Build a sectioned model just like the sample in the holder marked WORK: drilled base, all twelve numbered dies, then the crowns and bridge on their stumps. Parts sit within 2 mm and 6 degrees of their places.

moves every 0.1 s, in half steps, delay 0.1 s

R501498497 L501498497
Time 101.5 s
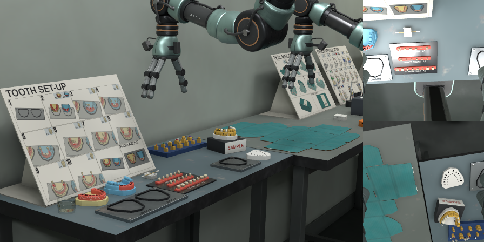C511 R593557717500600500435500424126t500425646i512574647m488574647e655525673 L491558657500600500565500576126t500575645i512426647m488426647e546512601

B500499502
B499497508
B499495516
B498492524
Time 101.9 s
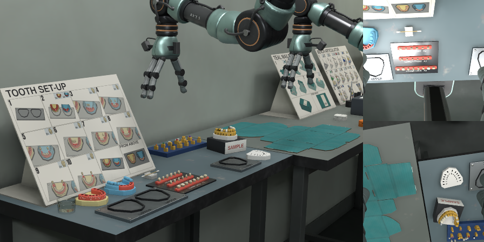C511 R591557717500600500437500423126t500425646i512574647m488574647e654525675 L490558654500600500563500577126t500575645i512426647m488426647e547512600

B497490532
B497487539
B497485548
B496483553
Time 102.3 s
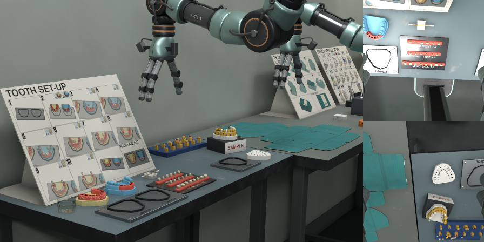C511 R582557716500600500446500416126t500425646i512574647m488574647e649525681 L488557642500600500554500584126t500575645i512426647m488426647e550512594

B495480560
B496478565
B496477570
B495476575
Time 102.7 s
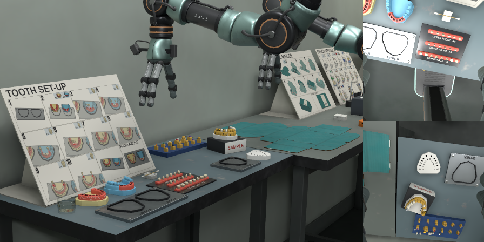C511 R566557712500600500463500407126t500425646i512574647m488574647e638525690 L488557622500600500537500593126t500575645i512426647m488426647e558512586

B495474579
B495473582
B495473583
B494473584
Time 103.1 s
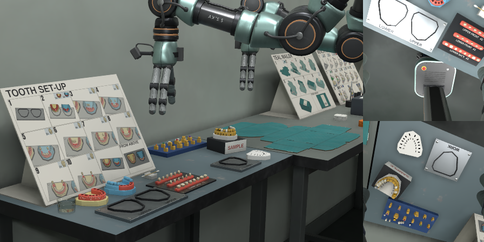C511 R548557702500600500486500401126t500425646i512574647m488574647e623525698 L493558596500600500515500599126t500575645i512426647m488426647e570512579

B495472586
B495473584
B495472585
B494473583
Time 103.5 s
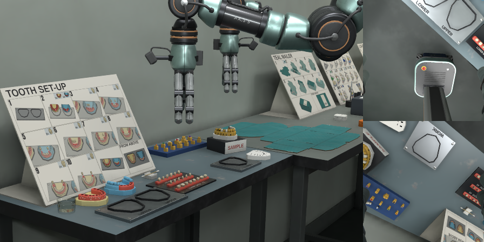C511 R531557688500600500511500401126t500425646i512574647m488574647e605525703 L505558571500600500489500599126t500575645i512426647m488426647e584512574

B495474578
B495475577
B495476572
B495478568
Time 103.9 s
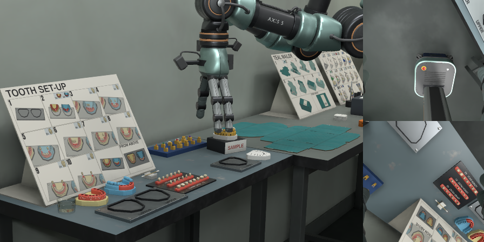C511 R520557672500600500533500406126t500425646i512574647m488574647e589525703 L520557553500600500467500594126t500575645i512426647m488426647e597512572

B496480563
B497482556
B497483550
B497486543
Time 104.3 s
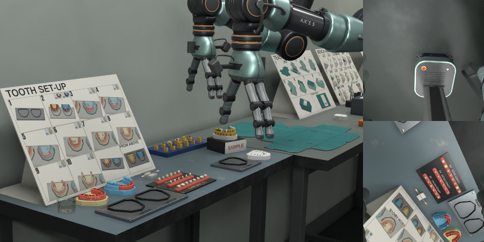C511 R514557658500600500548500413126t500425646i512574647m488574647e576525701 L535558541500600500452500587126t500575645i512426647m488426647e606512573

B497489535
B498491527
B498494519
B499497511
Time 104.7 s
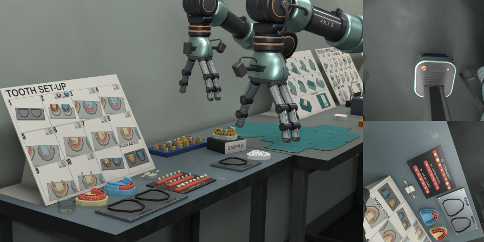C511 R512557651500600500556500417126t500425646i512574647m488574647e570525699 L542557536500600500444500583126t500575645i512426647m488426647e611512574

hold
hold
hold
hold
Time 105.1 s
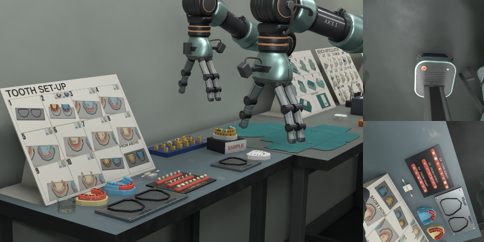C511 R512557650500600500556500417126t500425646i512574647m488574647e570525699 L543558535500600500444500583126t500575645i512426647m488426647e612512574

hold
R522526519500496500500t500506500i500494500m500494500
R543558541502492499500t500512500i500488500m500488500
R568584566502486499500t500511500i500489500m500489500
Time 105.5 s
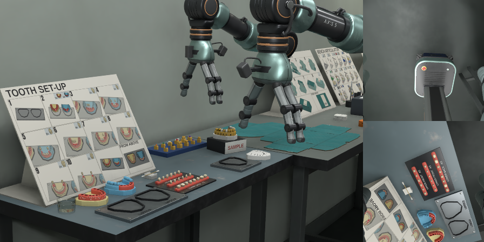C511 R516564654501600501559500419119t500431646i512567647m488567647e575525704 L543558535500600500444500583126t500575645i512426647m488426647e612512574

R585596584502480499500t500509499i500490499m500490499
R593592589500478500500t500507500i500496500m500496500
R594582586499476503500t500505500i500496500m500496500
R588568582497476503500t500498501i500497501m500497501
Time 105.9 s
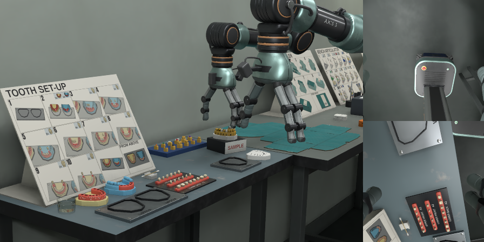C511 R534583673500600501571501429100t500442646i512558647m488558647e592519726 L543557536500600500444500583126t500575645i512426647m488426647e612512574

R581558581496478501500t500507502i500489501m500489501
R579554586496478500500t500501500i500501500m500501500
R577552593496478501500t500509500i500494500m500494500
R579552607498480501500t500498498i500504499m500504499
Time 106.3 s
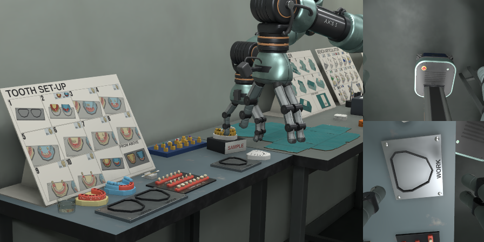C511 R551595691500600499581500442091t500445647i512554648m488554648e601504744 L543558536500600500444500583126t500575645i512426647m488426647e611512574

R576548617500482500500t500502500i500498500m500498500
R557534600502486499500t500496499i500504499m500504499
R540522577502490499500
R520510542503494501500
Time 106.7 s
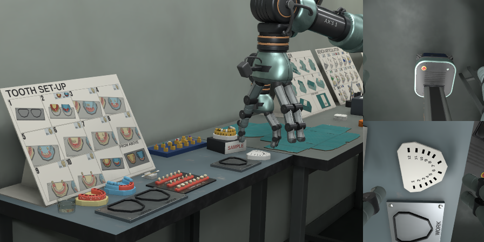C511 R563603712500600499587499451094t500444646i512555647m488555647e603490754 L543557536500600500444500583126t500575645i512426647m488426647e611512574

hold
R502498499
R504498499500500500500
hold
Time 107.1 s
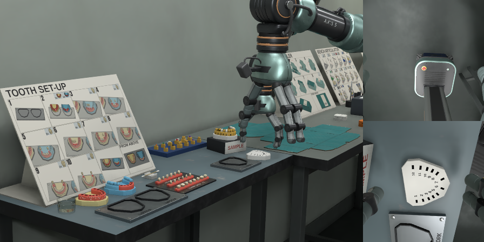C511 R564604714500600500588500452096t500443646i512556646m488556646e603489755 L543558536500600500444500583126t500575645i512426647m488426647e611512574

Rt500507500i500495500m500495500
Rt500508500
Rt500506500i500494500m500494500
Rt500501500i500495500m500495500
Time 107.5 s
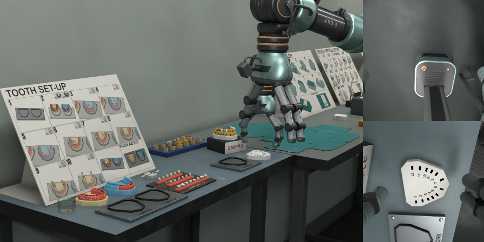C511 R564604714500600500588500452085t500450646i512551646m488551646e603489755 L543557536500600500444500583126t500575645i512426647m488426647e611512574

hold
R502498499t500501500
Rt500499500i500498500m500498500
Rt500505500i500495500m500495500
Rt500501500i500499500m500499500
Rt500501500i500501500m500501500
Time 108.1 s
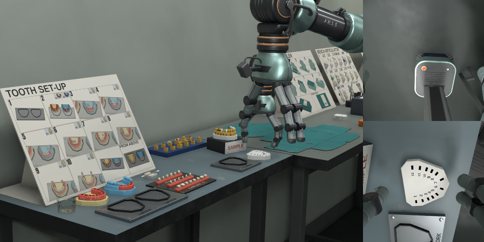C511 R564604714500600500588500452078t500451646i512546646m488546646e603489755 L543557536500600500444500583126t500575645i512426647m488426647e611512574

hold
R500502496
R500510494500498500500
R501522491
R503532490
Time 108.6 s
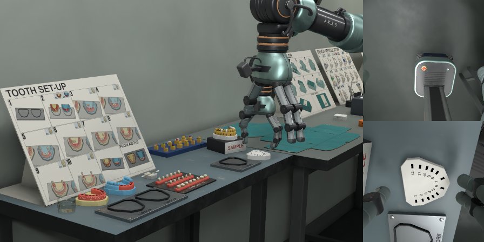C511 R564606713500600500588500452079t500451646i512547646m488547646e605492752 L543558536500600500444500583126t500575645i512426647m488426647e611512574

R502534493
R503530497
R502518499
hold
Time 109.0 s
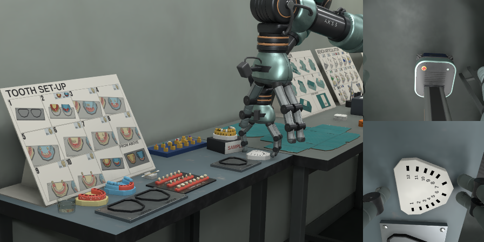C511 R564613712500600500588500452079t500451646i512547646m488547646e608498747 L543558536500600500444500583126t500575645i512426647m488426647e611512574

hold
hold
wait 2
R504496500
hold
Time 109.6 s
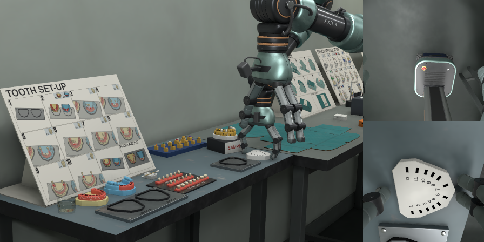C511 R564613712500600500588500452079t500451646i512547646m488547646e608498747 L543558536500600500444500583126t500575645i512426647m488426647e611512574

R504496499
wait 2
Rt500504500i500495500m500495500
Rt500505500
Ri500495500m500495500
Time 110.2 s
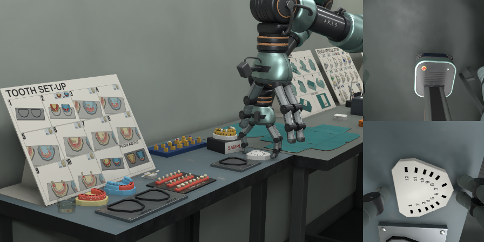C511 R564612712500600500588500452076t500453646i512545646m488545646e608498747 L543558536500600500444500583126t500575645i512426647m488426647e611512574

Rt500503500i500495500m500495500
Ri500495500m500495500
Rt500504500i500495500m500495500
Rt500505500i500495500m500495500
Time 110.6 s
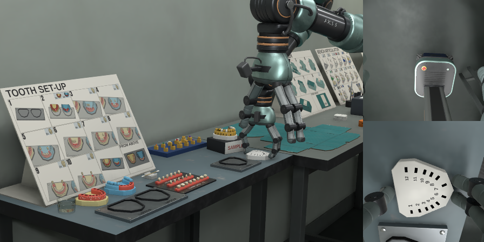C511 R564613712500600500588500452066t500457646i512540646m488540646e608498747 L543558536500600500444500583126t500575645i512426647m488426647e611512574

Ri500495500m500495500
Rt500501500i500495500m500495500
Rt500504500i500498500m500498500
Rt500511498i500494499m500494499
Rt500518497i500490498m500490498
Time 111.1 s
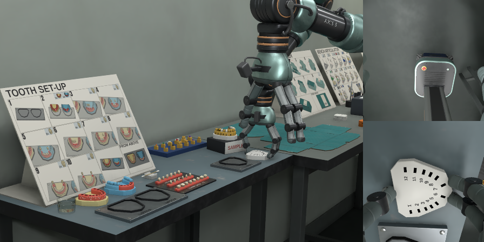C511 R564613712500600500588500452059t500460645i512536646m488536646e608498747 L543558536500600500444500583126t500575645i512426647m488426647e611512574

Rt500518497i500488498m500488498
Rt500518497i500486498m500486498
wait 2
R503484501
R503466501
R503446501
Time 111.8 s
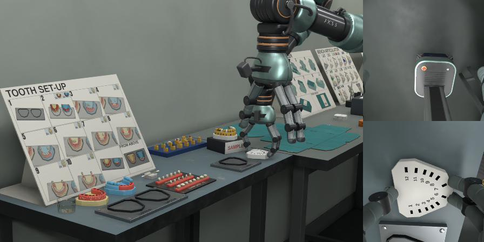C511 R564609712500600500588500453057t500461645i512535646m488536646e607495750 L543558536500600500444500583126t500575645i512426647m488426647e611512574

R502440499
R500454496
R494476489
R473482467500504500500
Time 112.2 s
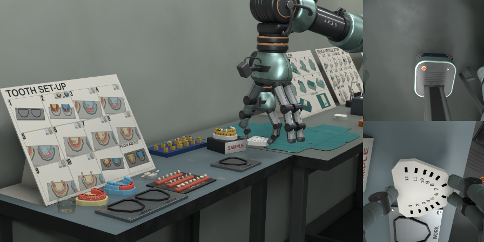C511 R563600711500600500588500452057t500461645i512535646m488536646e601487756 L543558536500600500444500583126t500575645i512426647m488426647e611512574

R451482444500508500500
R436488426500510500500
R434496422500512500500
R442502432500510500500
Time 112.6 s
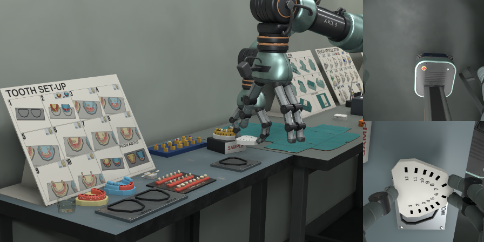C511 R551598697500600500584500446057t500461645i512535646m488536646e599500747 L543558536500600500444500583126t500575645i512426647m488426647e611512574

R454506445500508500500
R469510463501506502500
R483512478
R495514493
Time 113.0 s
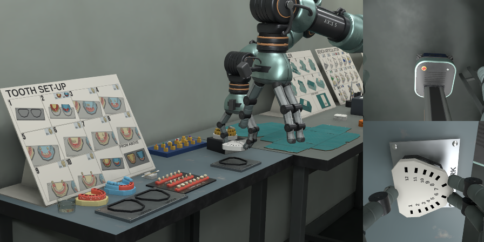C511 R543601689500600500582500443057t500461645i512535646m488536646e598511737 L543558536500600500444500583126t500575645i512426647m488426647e612512574

R499514498
R502510499
hold
hold
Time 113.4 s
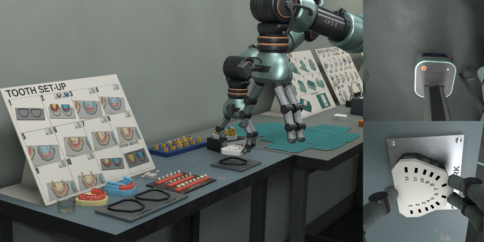C511 R543603688500600500582500443057t500461645i512535646m488536646e599512735 L543558536500600500444500583126t500575645i512426647m488426647e612512574

hold
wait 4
R502506499
R502514499497500499500
R502520499
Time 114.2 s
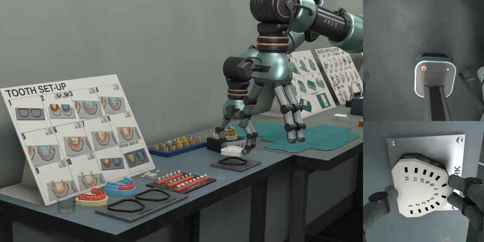C511 R543605688500600499582499443057t500461645i512535646m488536646e599513734 L543558536500600500444500583126t500575645i512426647m488426647e611512574

R502522499
R504520499
R504512499
R502508499
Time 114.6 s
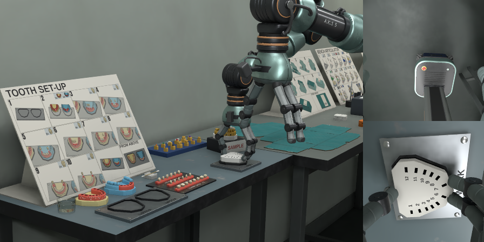C511 R543609688501600499582499443057t500461645i512535646m488536646e600515731 L543558536500600500444500583126t500575645i512426647m488426647e611512574

R503506501
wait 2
Rt500513498i500490498m500490498
Rt500505500i500496500m500496500
Rt500499500i500501500m500501500
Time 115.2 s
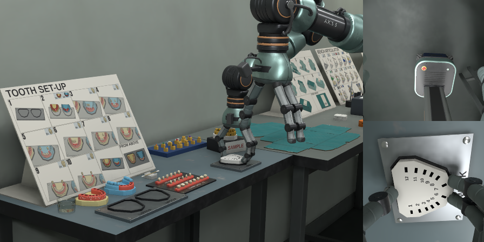C511 R543610688501600499582499443058t500461645i512536646m488536646e600515731 L543558536500600500444500583126t500575645i512426647m488426647e611512574

Rt500498500i500502500m500502500
Rt500497500i500504500m500503500
Rt500496500i500504500m500504500
Rt500491500i500510500m500510500
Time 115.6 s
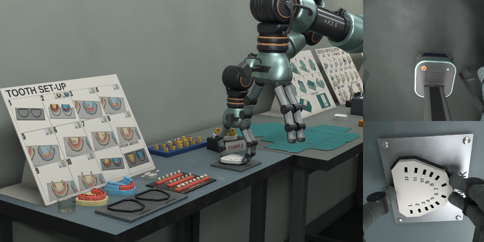C511 R543610688501600499582499443064t500458646i512538647m488538647e600515731 L543558536500600500444500583126t500575645i512426647m488426647e611512574

Rt500494500
hold
hold
hold
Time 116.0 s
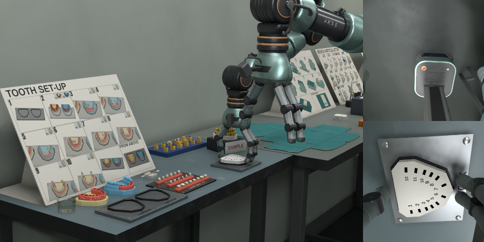C511 R543610688501600499582499443079t500451646i512547647m488547647e600515731 L543558536500600500444500583126t500575645i512426647m488426647e611512574

hold
R502482499t500509500i500491500m500491500
R502468499500502500500t500513500i500488500m500488500
R501464502i500488500m500488500
R499468503500506500500t500511500i500488500m500488500
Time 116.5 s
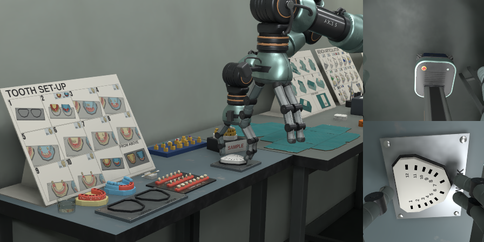C511 R543606688500600499582499442061t500461646i512539647m488539647e599513734 L543558536500600500444500583126t500575645i512426647m488426647e611512574

R495476510500524500500t500512500i500488500m500488500
R487482518500544500500t500512500i500488500m500488500
R481486529500566500500t500502500i500499500m500499500
R475488535500584500500t500508498i500494499m500494499
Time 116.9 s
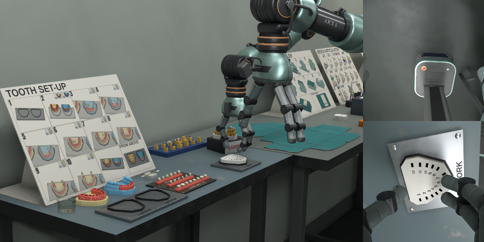C511 R540602691500600499567499425035t500474646i512525647m488526647e595509739 L543558536500600500444500583126t500575645i512426647m488426647e611512574

R472492540500594500500t500504500i500496500m500496500
R472496540500598500500t500505500i500495500m500495500
R472498538500596500500t500502500i500499500m500498500
R472496538500596500500t500511496i500491497m500491497
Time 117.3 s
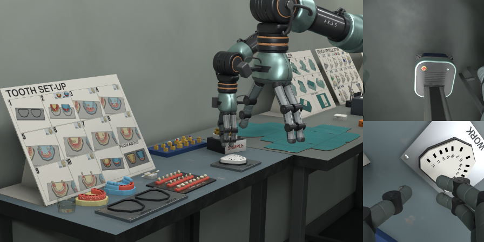C511 R534601699500600499505499400027t500478645i512522646m488522647e587503745 L543558536500600500444500583126t500575645i512426647m488426647e612512574

R470496541500598500500t500501500i500498500m500498500
R472498540500596500500t500504499i500497499m500497499
R472498540500596500500t500495502i500503502m500503502
R472496538501596502500i500502501m500502501
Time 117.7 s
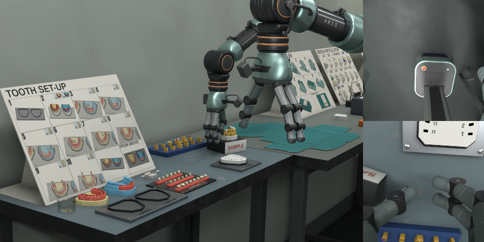C511 R528601708500600499439499421018t500483644i512518645m488518645e581498748 L543558536500600500444500583126t500575645i512426647m488426647e612512574

R470496539501598502500
R472496540500598500500
R472496540500598500500
R472498538500596500500
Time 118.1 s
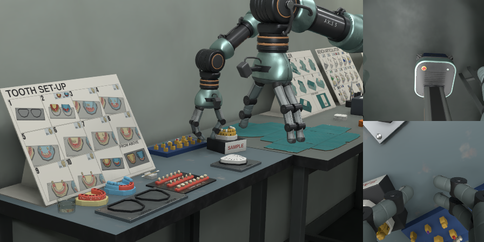C511 R521601717500600500402500482023t500479645i512520647m488520647e576494750 L543558536500600500444500583126t500575645i512426647m488426647e612512574

R472498538500596500500
R472498540500598500500
R472498540500596500500
R474502538500594500500
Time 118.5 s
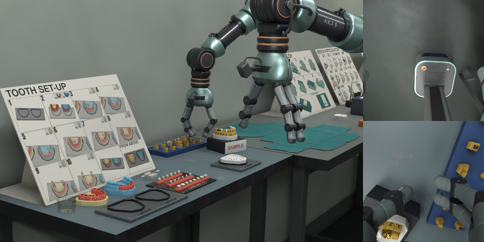C511 R514601725500600500413500550024t500479645i512520647m488520647e572493749 L543558536500600500444500583126t500575645i512426647m488426647e612512574

R477506534500586500500
R479508529501574502500
R486508520501550502500
R495506510500526500500
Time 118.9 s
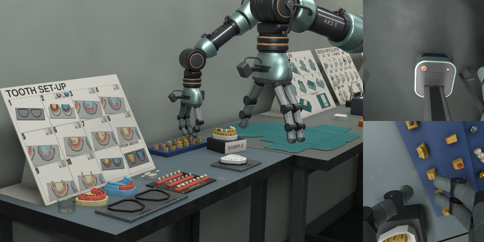C511 R509603732500600500456500590024t500479645i512520647m488520647e570495747 L543558536500600500444500583126t500575645i512426647m488426647e612512574

R501502502
R503500501501502502500
hold
hold
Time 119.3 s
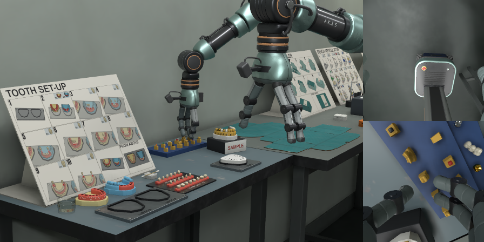C511 R508604733500600500462500593024t500479645i512520647m488520647e570496747 L543558536500600500444500583126t500575645i512426647m488426647e612512574

R504496499t500502500i500498500m500511500
Rm500517502
Rm500519502
R502498499m500519501
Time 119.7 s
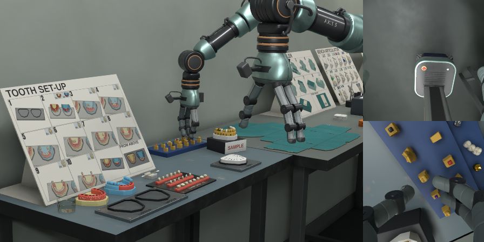C511 R508603733500600500462500593028t500481645i512518646m488534648e570496747 L543558536500600500444500583126t500575645i512426647m488426647e612512574

Rm500519500
Rm500519498
Rm500519497
Rm500519496
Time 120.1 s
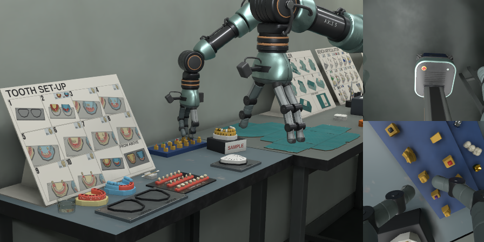C511 R508604733500600500462500593039t500481645i512518646m488557647e570496747 L543558536500600500444500583126t500575645i512426647m488426647e612512574

Rm500519495
Rm500519493
Rm500517493
Rm500513495
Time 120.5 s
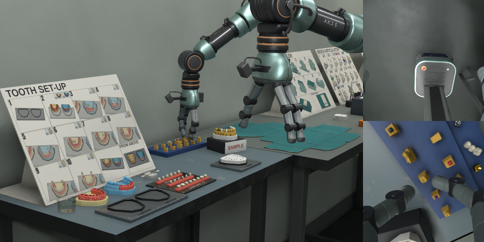C511 R508604733500600500462500593051t500481645i512518646m488580641e570496747 L543558536500600500444500583126t500575645i512426647m488426647e612512574

Rm500503499
R502508499m500502499
R499518498m500502499
R501522497m500502499
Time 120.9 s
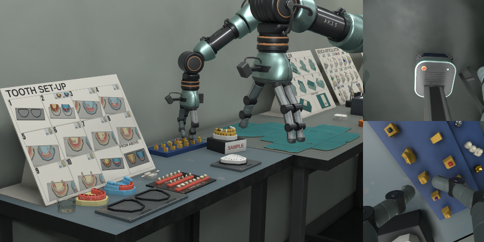C511 R508606733500600500462500593054t500481645i512518646m488586638e570498745 L543557536500600500444500583126t500575645i512426647m488426647e612512574

R502518499500498500500m500502499
R504514499
R503508501
R502504499
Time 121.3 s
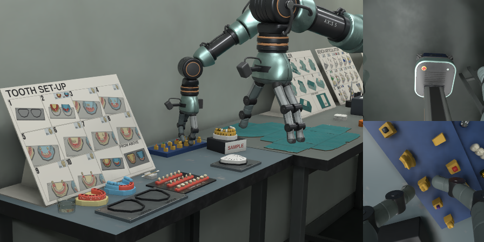C511 R508609733500600500461500592054t500481645i512518646m488587638e570502742 L543558536500600500444500583126t500575645i512426647m488426647e612512574

Rm500501500
hold
hold
Rt500503500i500497499m500502499
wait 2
Rt500503499i500497499m500502499
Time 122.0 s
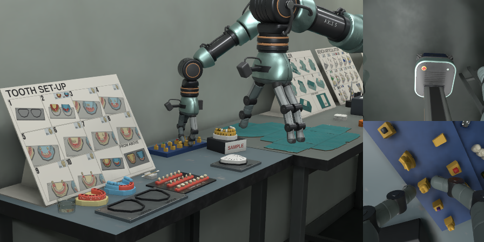C511 R508610733500600500461500592051t500484645i512515645m488590636e570502742 L543558536500600500444500583126t500575645i512426647m488426647e612512574

Rt500503499
Rt500503499i500497499
Rt500503499i500497499m500501499
hold
Rt500502500i500497499
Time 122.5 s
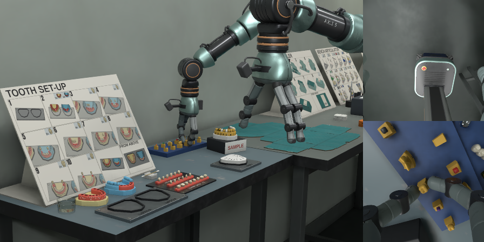C511 R508610733500600500461500592048t500487644i512513645m488591636e570502742 L543558536500600500444500583126t500575645i512426647m488426647e612512574

Rt500502500
hold
Rt500503499m500500501
R504494499
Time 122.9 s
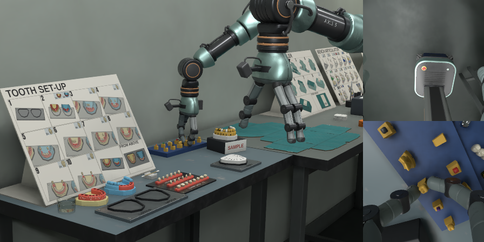C511 R508610733500600500461500592047t500488645i512512645m488592635e570502742 L543558536500600500444500583126t500575645i512426647m488426647e612512574

R504480499
R503466501m500502499
R502464499
R505466496500498500500
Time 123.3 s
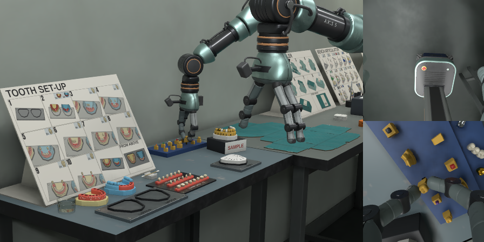C511 R508605733500600500461500592048t500488645i512512645m488593635e570497746 L543558536500600500444500583126t500575645i512426647m488426647e612512574

R511474485500486500500
R518480470500470500500
R533484445500444500500
R544486428500424500500
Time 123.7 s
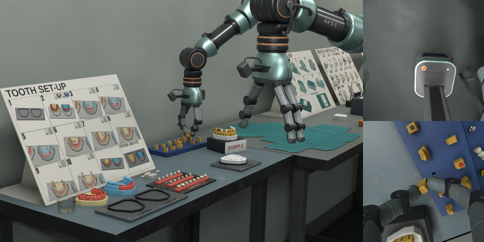C511 R512600726500600500441500581048t500488644i512512645m488594635e571493749 L543558536500600500444500583126t500575645i512426647m488426647e612512574

R552490416499412498500
R555492409499404498500
R557492406500402500500
R554492409500406500500
